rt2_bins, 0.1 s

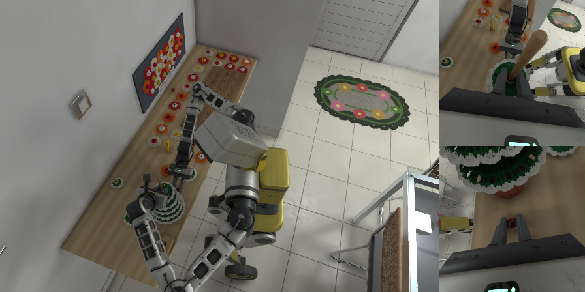R 337 -26 16, 12 70 -71, 99 -17 0, 20. L 359 84 240, -15 -69 -71, -98 21 0, 21. Base. Camera 127 577 1288, 2 -57 -82, -100 -7 3

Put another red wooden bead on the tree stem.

0 128 128 135 128 128 128 217 128 128 128 128 128 128 182 128 128 128
